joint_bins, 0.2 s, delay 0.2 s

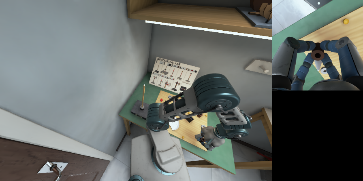R joints -17 118 22 119 0 39 -91, 153 -287 86, -1 -1 -100, 98 -17 -1, 24, tips 0 -20 157, 21 0 157, 0 22 157, -22 0 157. Torso joints 584. Base. Camera 17 162 772, 64 0 -77, 0 -100 0

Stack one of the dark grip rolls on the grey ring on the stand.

113 124 98 135 126 151 128 15 128 128 128 128 128 128 128 128 128 128 128 128 128 128 128 128
